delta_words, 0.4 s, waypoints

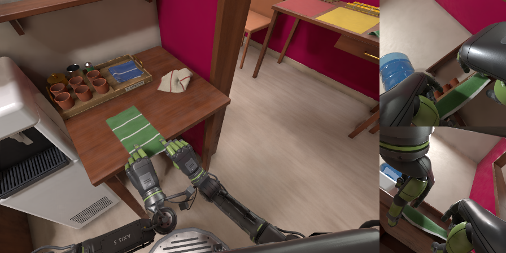R -91 544 335, -71 11 70, -12 -99 3, 29, tips 15 16 124, 15 78 126, 7 44 75, -10 40 66, -21 39 59. L -169 544 294, -46 47 75, 23 88 -41, 42, tips 15 -8 124, 15 -86 126, 6 -44 74, -10 -40 66, -21 -39 59. Base. Head -8 52. Camera 536, 0 79 62, 100 0 0

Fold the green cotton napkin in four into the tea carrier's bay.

R up 10 close 17t501515498i501485498m500500498r500500499l500500499 L up 8 near 1 tipaway 0 close 11t500495500i500506500m500500500r501500500l500500501 B500500500 E500500
